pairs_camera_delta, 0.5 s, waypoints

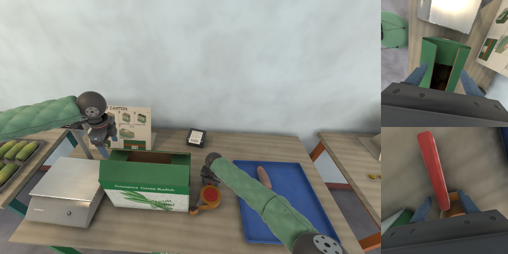R 110 319 971, -2 74 68, 92 28 -27, 65. L -328 81 703, -2 74 68, 6 -67 74, 80. Base. Camera 915, 2 -74 -68

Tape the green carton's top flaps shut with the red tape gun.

R: position x=-1 y=+5 z=+5 rotation rx=+0.1 ry=+0.0 rz=+0.0 grip=-40 | L: position x=+0 y=+0 z=+0 rotation rx=+0.0 ry=+0.0 rz=-0.1
